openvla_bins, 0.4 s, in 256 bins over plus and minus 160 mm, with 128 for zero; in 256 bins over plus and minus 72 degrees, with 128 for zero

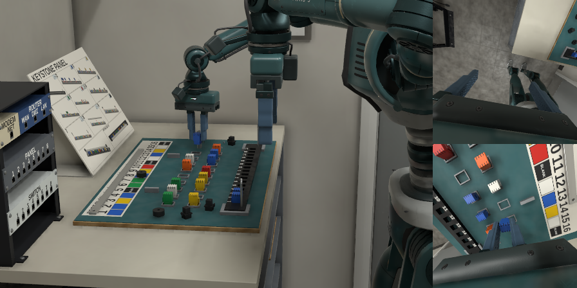R -49 -23 1889, 2 96 29, -94 -8 32, 21. L 83 -29 1126, 2 96 30, 14 -29 95, 110. Base. Camera 1487, -2 -96 -30

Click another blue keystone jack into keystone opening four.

148 139 75 130 197 149 1 128 128 128 128 128 128 255 128 128 128
